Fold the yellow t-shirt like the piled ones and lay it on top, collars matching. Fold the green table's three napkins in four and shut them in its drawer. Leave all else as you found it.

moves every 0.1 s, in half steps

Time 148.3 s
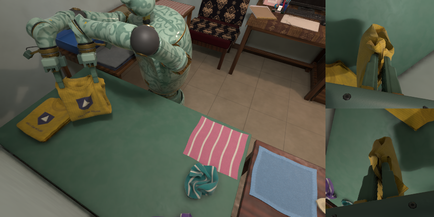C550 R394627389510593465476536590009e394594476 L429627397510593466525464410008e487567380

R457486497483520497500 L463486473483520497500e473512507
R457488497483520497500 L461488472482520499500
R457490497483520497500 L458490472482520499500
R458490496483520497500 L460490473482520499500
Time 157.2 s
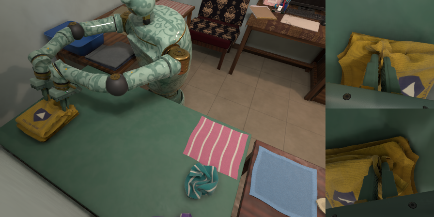C550 R349674412486595473544531584008e377620496 L380674394486595473456470416007e456619385

R503506502 L502508501
hold
hold
R500502500
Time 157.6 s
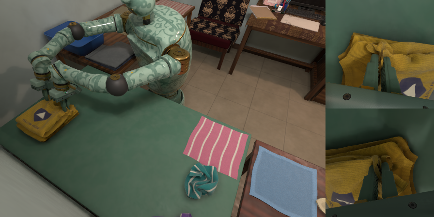C550 R349674412486596474544530585008e378620495 L380674394486596474456470415007e456620385

hold
hold
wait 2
R497506505507500497500 L500506504507500497500
R495512509511500493500 L498512508513500494500
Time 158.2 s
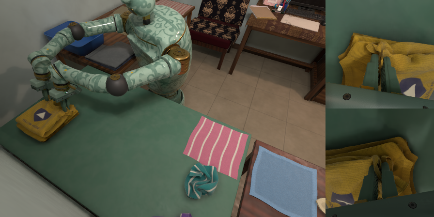C550 R349675412487596475544528585008e378620494 L380675394487596475456472415007e456620385

R498516508514500492500 L497514505514500492500
R501518505515500495510 L500514504511500493509
R503514507515500495508 L503512507513500494500
R505512508514500492512 L504512509513500494514
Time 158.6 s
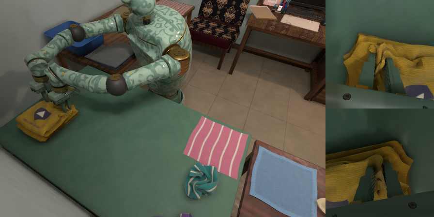C550 R349677413491598484545518587017e381620488 L380677395491598484454482413016e455622387

R505508510511500493500 L504508509511500493500
R508508514510500495521 L505504510510500495512
R507508516509500496500 L508504514508500495500
R506506513507500497515 L506504513507500497514
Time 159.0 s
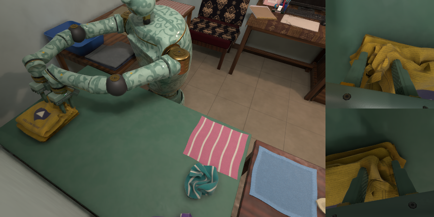C550 R350677415495599490546511588040e382619486 L381677397495599491454489412041e455622388

R508504514507500497500 L507504516
R507502516 L508502514504500498500
R506498513 L507498511504500498500
R505492510 L505492510
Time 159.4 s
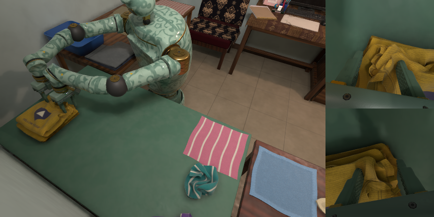C550 R351677418496600493546508589055e381619488 L382677400496600493454492412055e455622387

R503482507500502500500 L502482508500500500500
R502470504496502502500 L503470507495500504500
R504460505490500505500 L504460505490500505500
R504456505486500508500 L502458504486500508500
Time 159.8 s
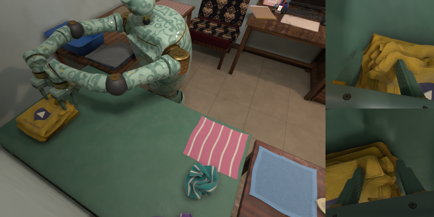C550 R352672419494599490546512588054e379616492 L383672401494599489454488412055e455619386

R502470504490500505500 L502472504e501474498
L502488501
L501498498500500500500
hold
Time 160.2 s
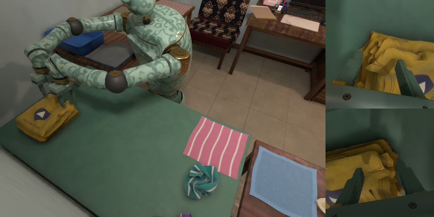C550 R352668419492599485546517587054e377614496 L383668401492599485454483413055e456616385

R502496501500500500497 L503496502500500500497
R503486502501504498500 L512484500501502498497
R506474506502508497492 L518472497502504497495
R508464510505512496500 L526462492504506498500
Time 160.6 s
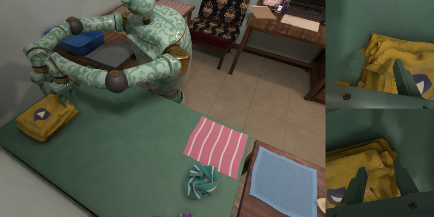C550 R352666420493599486548516586044e377613496 L385666401493599486453484413047e457614384

R509462512507514497495 L533458492505508496493
R512468514508514495500 L538460488505508496500
R514478520506514494500 L540470484507510497500
R513484524505514496500 L542482481505512496500
